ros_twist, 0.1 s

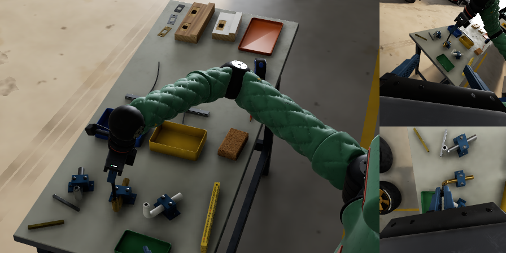R 754 -206 173, 25 0 -97, 1 -100 0, 7. L 647 119 262, 36 -81 -46, -87 -47 17, 110. Camera 374 901 1425, 11 -72 -68, -99 -15 0

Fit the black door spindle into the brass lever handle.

right_twist: {linear: {x: 0.005, y: -0.004, z: -0.002}, angular: {x: 0.00, y: 0.00, z: 0.00}}
right_gripper: {position: 0.000}
left_twist: {linear: {x: 0.000, y: -0.001, z: 0.000}, angular: {x: 0.00, y: 0.00, z: 0.00}}
left_gripper: {position: 0.110}
